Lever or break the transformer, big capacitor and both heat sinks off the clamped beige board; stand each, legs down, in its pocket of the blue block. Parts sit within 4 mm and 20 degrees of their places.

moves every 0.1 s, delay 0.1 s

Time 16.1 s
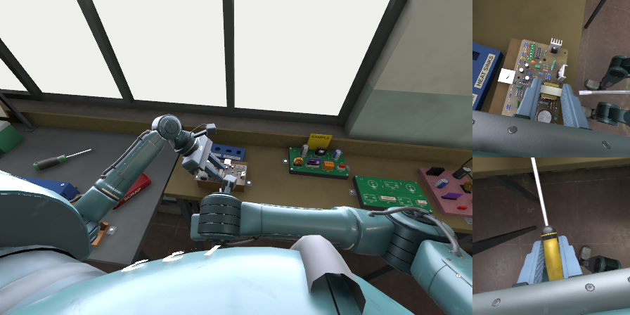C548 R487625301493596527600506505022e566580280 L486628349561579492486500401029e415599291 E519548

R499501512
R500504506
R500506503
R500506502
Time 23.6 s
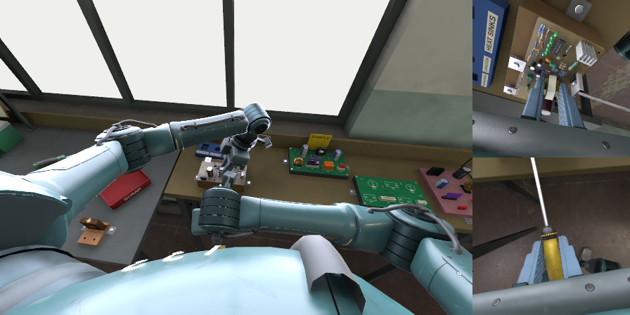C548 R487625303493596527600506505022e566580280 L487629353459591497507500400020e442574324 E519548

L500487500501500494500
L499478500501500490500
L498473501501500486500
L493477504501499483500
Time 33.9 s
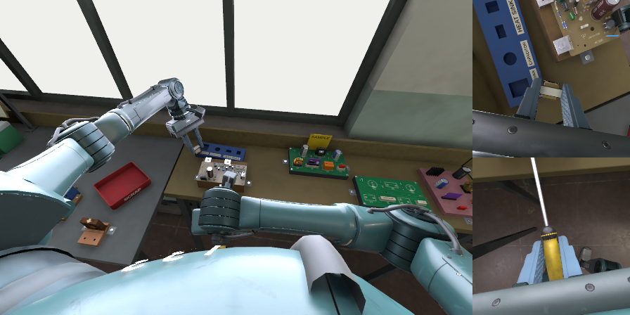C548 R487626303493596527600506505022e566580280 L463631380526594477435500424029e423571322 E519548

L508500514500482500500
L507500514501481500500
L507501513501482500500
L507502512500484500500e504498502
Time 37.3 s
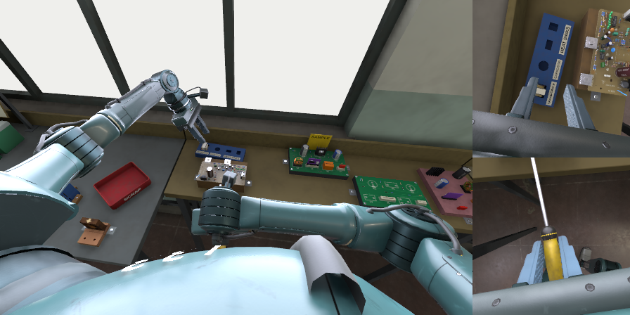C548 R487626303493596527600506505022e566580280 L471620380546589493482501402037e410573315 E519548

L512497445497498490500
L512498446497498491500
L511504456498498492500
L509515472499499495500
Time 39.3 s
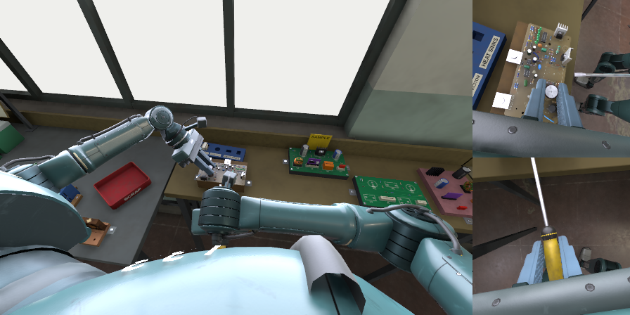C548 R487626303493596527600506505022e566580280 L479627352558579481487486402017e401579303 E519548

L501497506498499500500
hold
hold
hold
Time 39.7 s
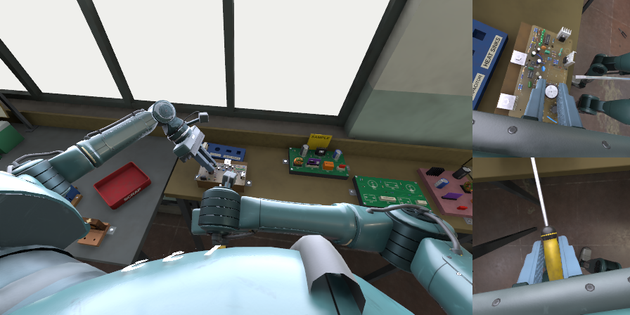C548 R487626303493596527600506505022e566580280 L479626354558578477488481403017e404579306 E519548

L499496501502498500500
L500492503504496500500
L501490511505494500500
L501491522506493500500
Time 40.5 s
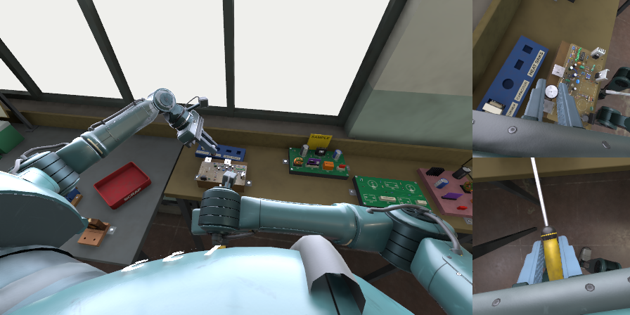C548 R487626303493596527600506505022e566580280 L480621373560580497502494400017e407578309 E519548

L502514539505495500500
L502525524503497500500
L501526511
L500519503501499500500
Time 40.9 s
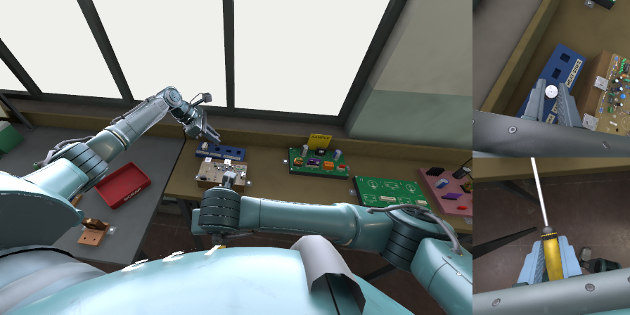C548 R487626303493596527600506505022e566580280 L481628387561579505509499400017e419579315 E519548

L500510499
L500503499
hold
hold
L500501500
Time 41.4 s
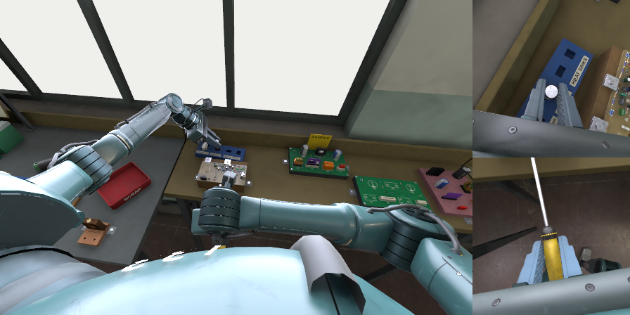C548 R487626303493596527600506505022e566580280 L481632388560579506509500400017e421580315 E519548

L500503500
L501505500
L500506500
L500506500
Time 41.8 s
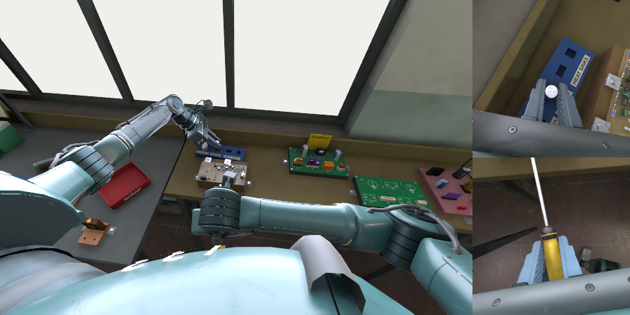C548 R487626303493596527600506505022e566580280 L481634388561579506509500400017e421580315 E519548

L500505500
L500505500
L500505500
L500504500
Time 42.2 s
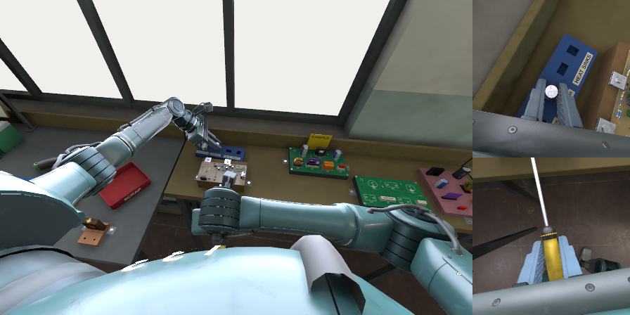C548 R487626303493596527600506505022e566580280 L481636388560579506509500400017e422581315 E519548

hold
hold
L500501500500500500510
L500501500500500500509
hold
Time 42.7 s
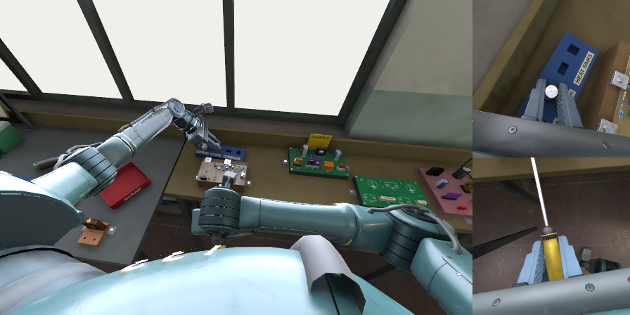C548 R487626303493596527600506505022e566580280 L481637388561579506509500400019e423581315 E519548

hold
L500498500
L500492500500501500500
R501500500 L500483499500502500500
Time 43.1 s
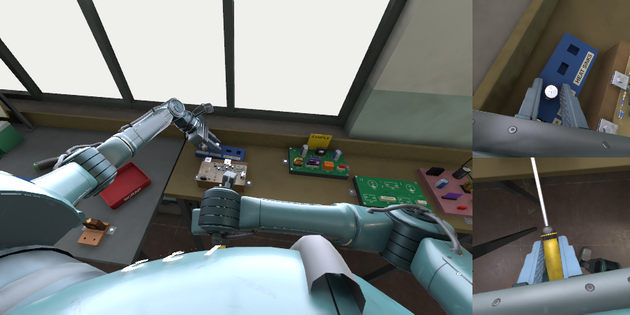C548 R487626303493596527600506505022e566580280 L481636388561579505509500400026e423581315 E519548

R507500499500501500500 L504471493500504500500e488490502
R515499498500502500500 L509464485500506500500
R524499498500503500500 L517473471500507500500
R530500498500503500500 L524488458500507499500
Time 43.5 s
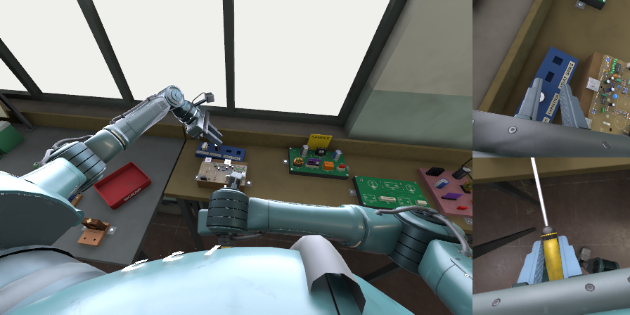C548 R491626303493596527600506503022e569580280 L484624383561579502502500400026e418578315 E519548

R529500501500503500500 L527497452499506499500
R524501505500503500500 L528498451499506499500
R514503510500502500500 L527499452500506499500
R505504513 L526500454500505499500
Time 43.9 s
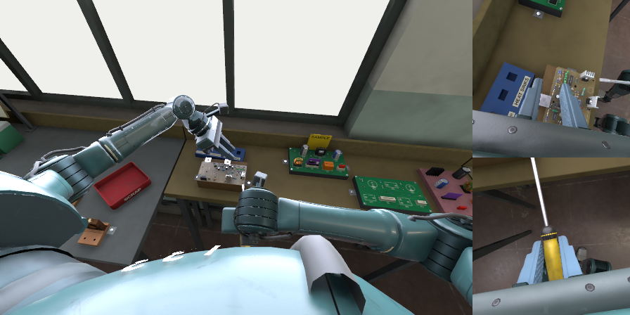C548 R502626304494596528600506499022e579579276 L496622362561579496493500400026e412581310 E519548

R501504511 L522505465500504499500
R500503509 L516512477499503500500
R500502508 L510515488499502500500
R500501507 L504513496
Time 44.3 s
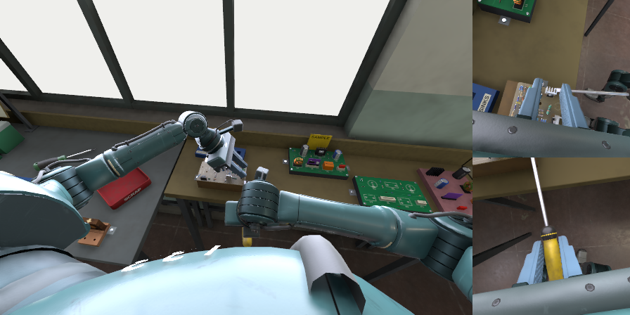C548 R503628308494596528600506499022e580579276 L504625348561579492488500401026e412585306 E519548

R499500504 L500508499
L500503500
hold
L500500501500500500474
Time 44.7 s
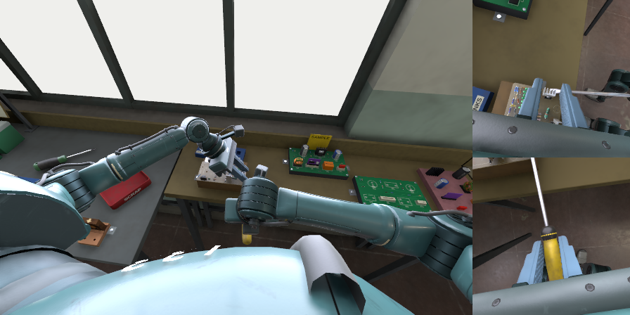C548 R503628310494596527600506499022e580578277 L505628348561579492487500401026e413587306 E519548

hold
hold
hold
R500499502
R500497502498500500500
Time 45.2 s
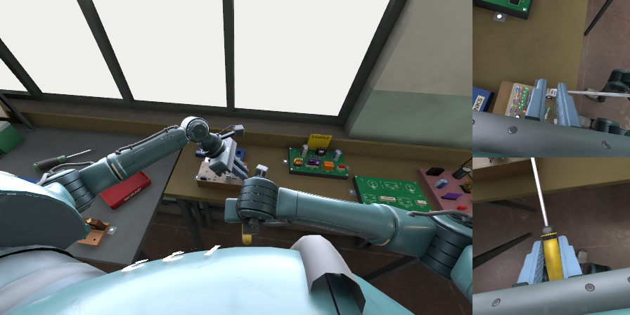C548 R503628310494596527600506499022e580578277 L505628348561579492487500401015e413587306 E519548

R500493503495500500500
R500488504492500500500
R500485506490500500500
R499488504490500500500
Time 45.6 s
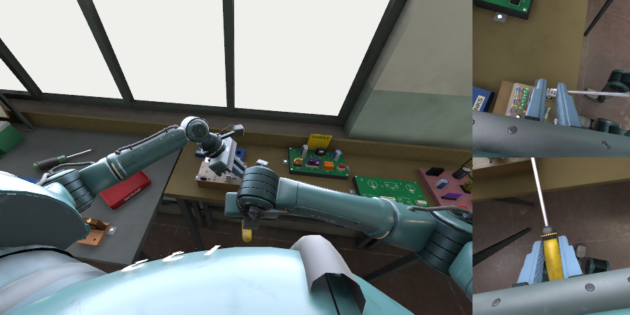C548 R503625311494598520600506498022e579577278 L505628348561579492487500401015e413587306 E519548

R500491503493500500500
L500501499
hold
R500500500
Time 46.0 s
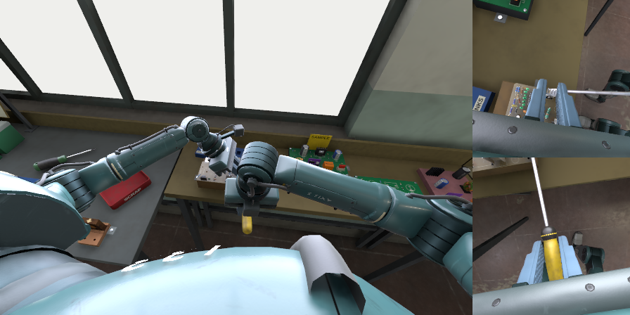C548 R503621312494599509600506497022e577575280 L505628348561579492487500401015e413587306 E519548

hold
L500500499
R500500498502500500500 L500494499500501500500
R501501495506500500500 L500486502500502500500e499493507
R502502494510500500500 L499482516500503500500e505490513
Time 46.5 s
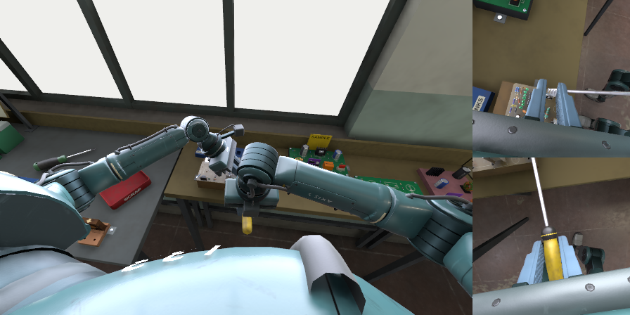C548 R503621311494599511600506497022e577575280 L505627348561579492487500401015e413586306 E519548

R504503500512501500500 L497484531500503500500
R509504520510503500500 L496491543500503500500
R513505540507505500500 L496497550
R516505551506506500500 L496500554501502500500
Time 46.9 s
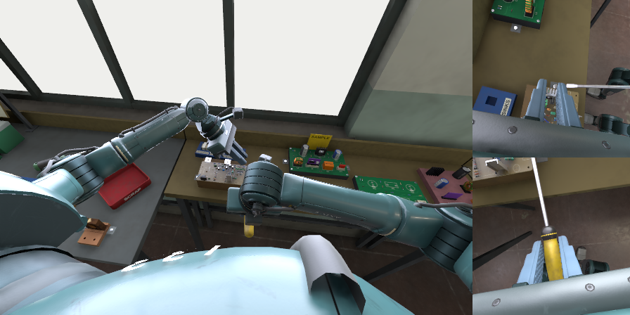C548 R505622314495596526600506496022e580575278 L504621360561579489482500402015e418582313 E519548

R517505553506506500500 L495504551501502501500
R517504554506506500500 L496516536
R516505554506506500500 L498528521501501501500
R515511551506505499500 L499528509
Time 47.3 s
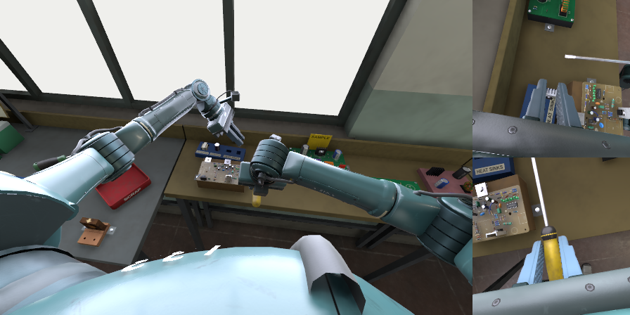C548 R512625336498594534599507488022e579573280 L502623380560579487479500402015e433576321 E519548

R514518545505505499500 L500520503
R509528528503503500500 L500510500500499500500
R503535511
R500530502501500500500 L500500500
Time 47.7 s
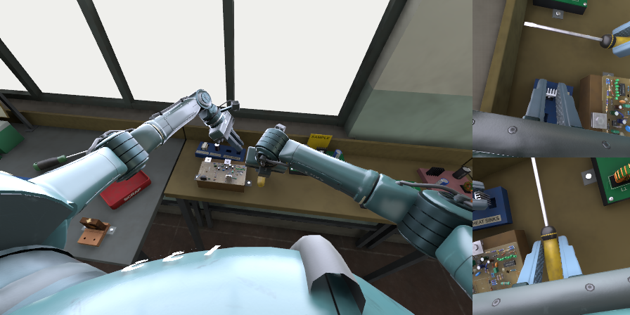C548 R518633355501592540598507481022e573573282 L502632382560579487479500402015e439577321 E519548

R500519500
R500509499
hold
hold
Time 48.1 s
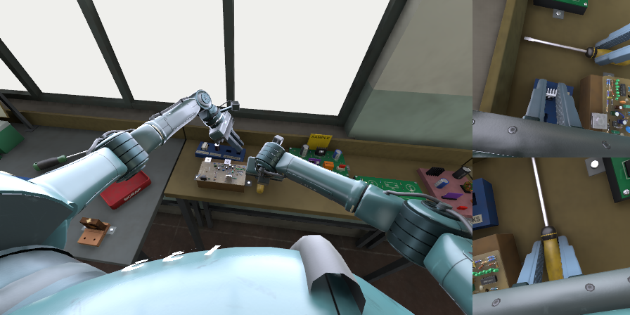C548 R518642355501591541598507481022e571577281 L502632382560579487479500402015e439577322 E519548

hold
L500502500
L500504500
L500506500
L500506500
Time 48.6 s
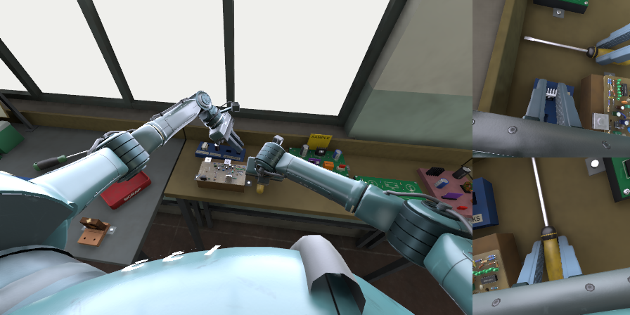C548 R518642355501591541598507481022e571577281 L502633382560579487479500402015e439577322 E519548

L500506500
L499505500
L499505500
L500504500
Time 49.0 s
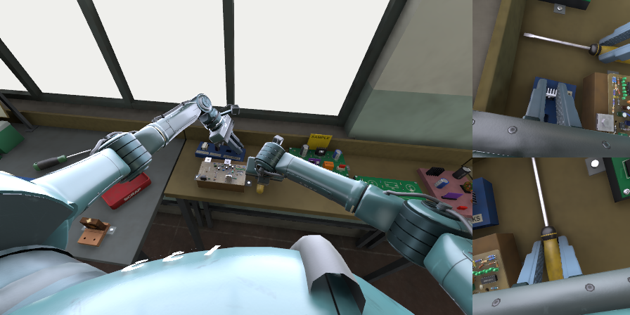C548 R518642355501591541598507481022e571577281 L502636382560579487479500402015e440577321 E519548

L501503500
hold
L500500500
hold
R500501500500500500518 L500500500500500500510
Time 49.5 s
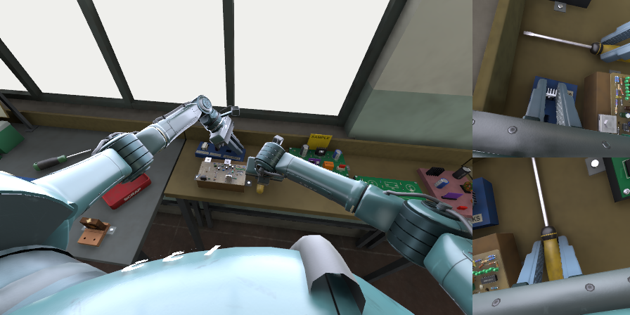C548 R518642355501591541598507481022e571577281 L502637382560579487479500402015e441578321 E519548

L500500500500500500509
hold
hold
R500498500 L500499500
